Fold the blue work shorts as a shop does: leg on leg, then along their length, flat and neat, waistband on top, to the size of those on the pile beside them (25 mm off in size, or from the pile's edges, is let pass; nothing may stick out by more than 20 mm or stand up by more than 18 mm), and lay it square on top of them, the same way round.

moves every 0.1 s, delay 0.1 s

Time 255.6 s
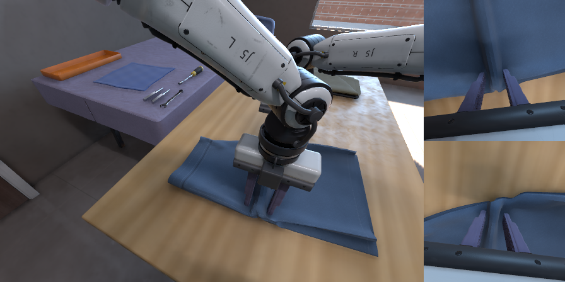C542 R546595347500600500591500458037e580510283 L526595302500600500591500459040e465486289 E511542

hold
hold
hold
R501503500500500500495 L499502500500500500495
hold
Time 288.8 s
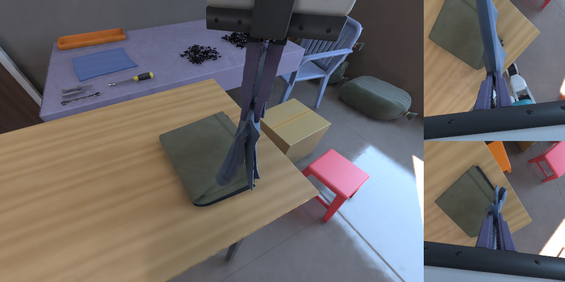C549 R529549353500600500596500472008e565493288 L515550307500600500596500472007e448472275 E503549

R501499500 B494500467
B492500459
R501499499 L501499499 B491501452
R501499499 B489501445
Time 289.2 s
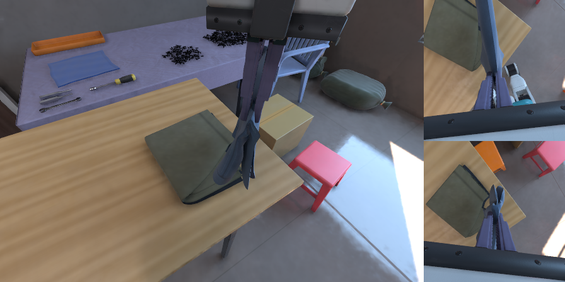C549 R529549353500600500596500472008e565493288 L515550307500600500596500472007e448472275 E503549

B488501439
B487500434
R501500500 B487501430
B486501426
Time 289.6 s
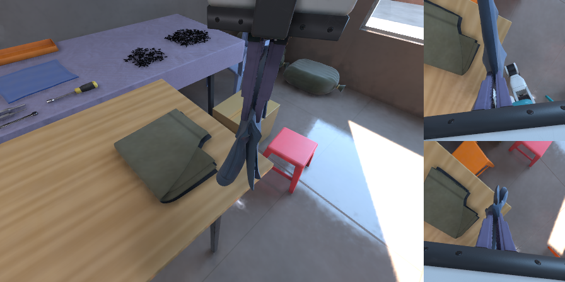C549 R529549353500600500596500472008e565493288 L515549307500600500596500473007e448472275 E503549

L500500499500501500500 B485501423
R500499499 B485501421
B485501420
R500499500 L500499500 B485501419
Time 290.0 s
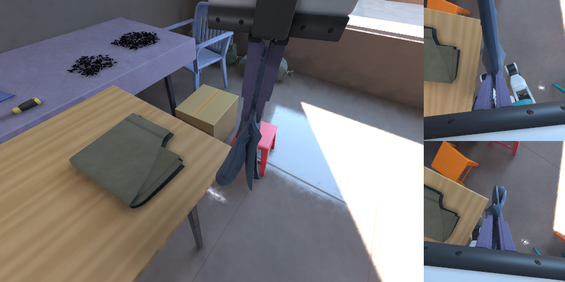C549 R529550353500600500596500472008e567493285 L515550307500600500596500472007e450472275 E503549

B485501420
B485501422
B485501424
B486501427
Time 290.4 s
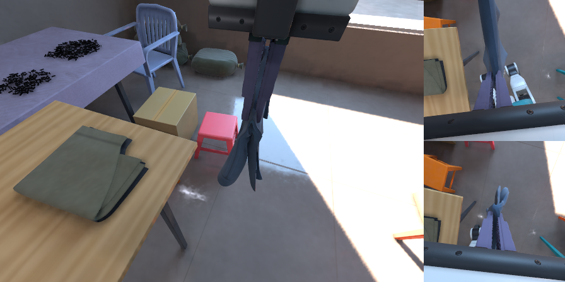C549 R529549353500600500596500472008e565493288 L516549307500600500596500472007e448473275 E503549

B487501432
B488501437
L499500500 B489501443
R499499500 B490500449
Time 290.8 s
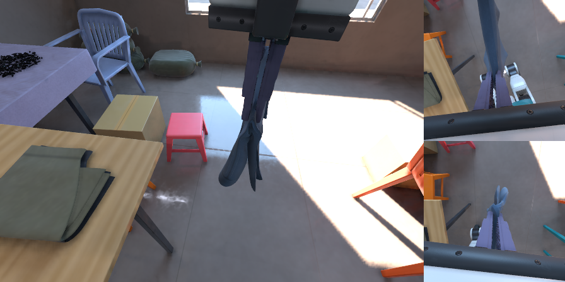C549 R529549353500600500596500472008e565493288 L516549307500600500596500472007e448473275 E503549

B492500456
B493500464
R499500501 B495500472
B496500480
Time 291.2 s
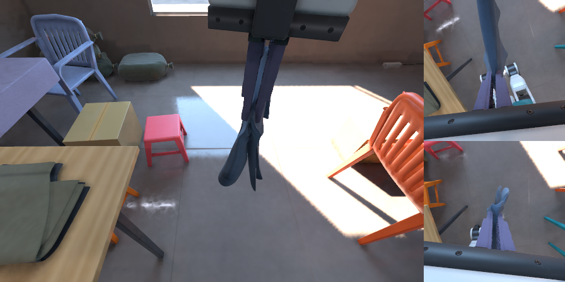C549 R529549353500600500596500472008e565493288 L515549307500600500596500472007e448472275 E503549

R499500500 L499500500 B498500488
R499500500 B497500495
L499499500 B491500500
B478500501
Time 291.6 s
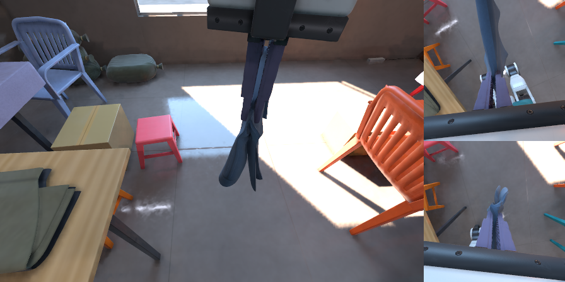C549 R529549353500600500596500472008e565493288 L515550307500600500596500472007e448472275 E503549

B464500500
B453500500
B445500500
B441500500
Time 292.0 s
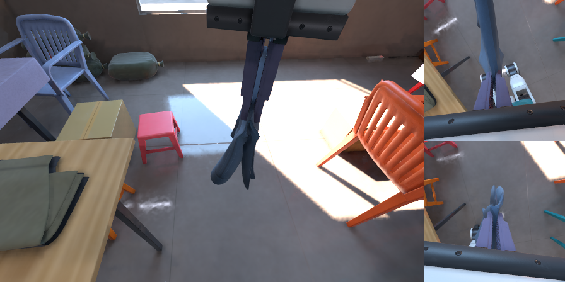C549 R529550353500600500596500472008e564493288 L515549307500600500596500472007e448472275 E503549

B440500500
B442500500
L500500500500500500500 B448500500
B457500500
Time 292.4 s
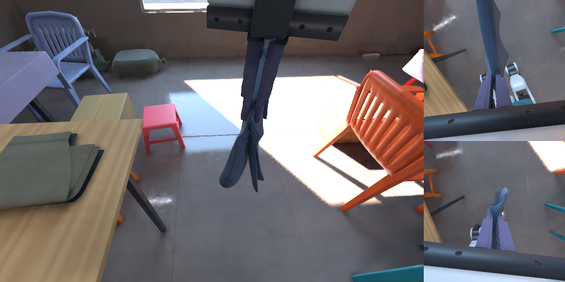C549 R529549353500600500596500472008e564493285 L515549307500600500596500472007e448472272 E503549

B468500500
B481500500
B494500501
B502500507
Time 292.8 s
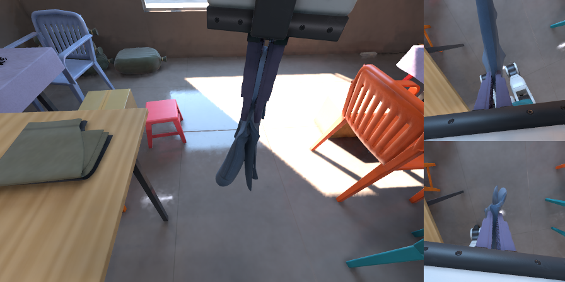C549 R529549354500600500596500472008e565493289 L515549307500600501596500472007e448472275 E503549

B505500518
L499500500 B506501531
R498499499 B508501542
L498500500 B510500551
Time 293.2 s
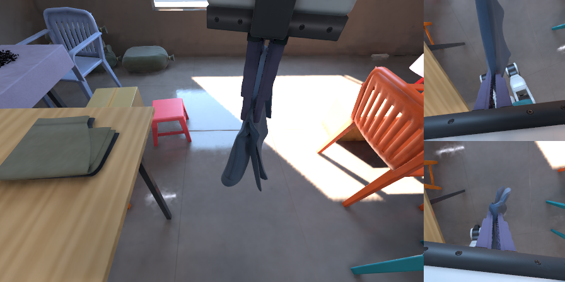C549 R529549353500600500596500472008e563493290 L515549307500600500596500472007e447472274 E503549

R499500501 B512500558
B513501565
B514501571
R498500500 B514501575
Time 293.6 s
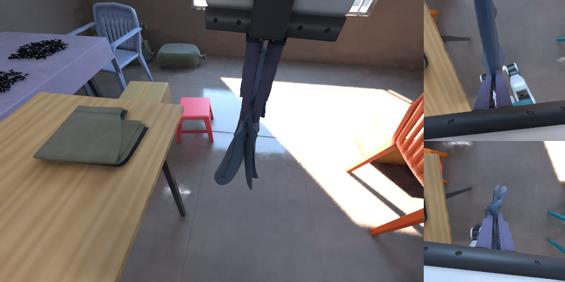C549 R529549353500600500596500472008e562493291 L515550307500600500596500472007e446472274 E503549

L499499500500499500500 B515501576
B515501576
B515501574
R500499500 B514501570
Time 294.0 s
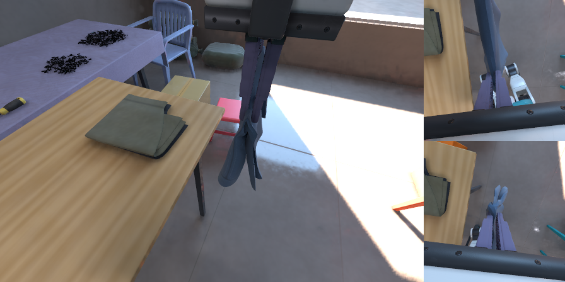C549 R528550353500600500596500472008e562493291 L515549307500600500596500473007e445472274 E503549

B513501564
B512501557
L501499499 B510501549
R501499500 B508500540
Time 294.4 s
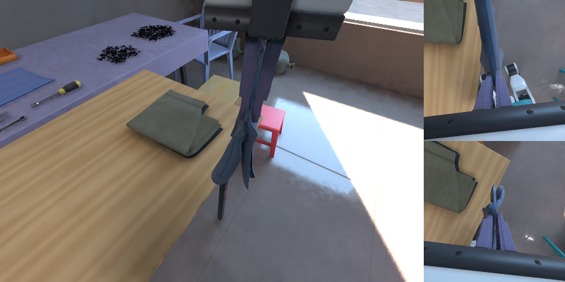C549 R528549353500600500596500472008e564493289 L515549307500600500596500473007e447472275 E503549

B506500529
L501500499 B504500517
R502500500 L501500499
hold
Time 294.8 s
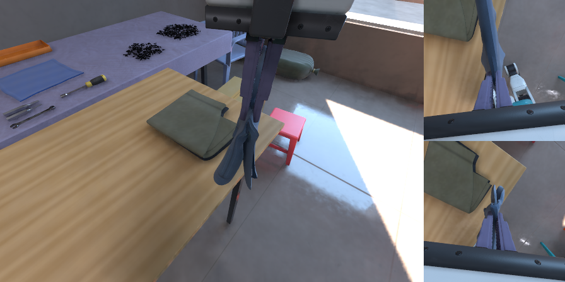C549 R529549353500600500596500472008e564493289 L515549307500600500596500473007e447472275 E503549

hold
hold
hold
hold
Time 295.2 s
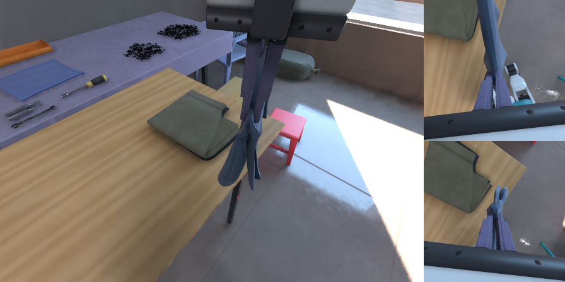C549 R529550354500600500596500472008e564493288 L515549307500600500596500473007e448472275 E503549

hold
hold
hold
hold
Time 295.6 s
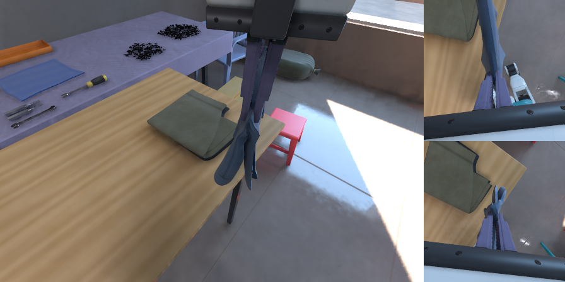C549 R529550354500600500596500472008e564493288 L515549307500600500596500473007e448472275 E503549

hold
hold
hold
hold
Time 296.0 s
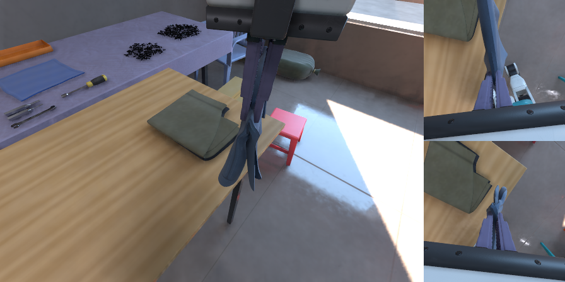C549 R529550354500600500596500472008e564493288 L515549307500600500596500473007e448472275 E503549

hold
hold
hold
hold
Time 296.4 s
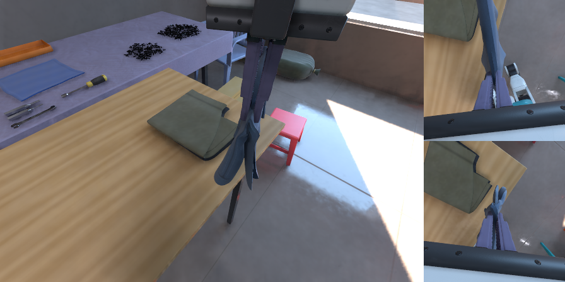C549 R529550354500600500596500472008e564493288 L515549307500600500596500473007e448472275 E503549

hold
hold
hold
hold
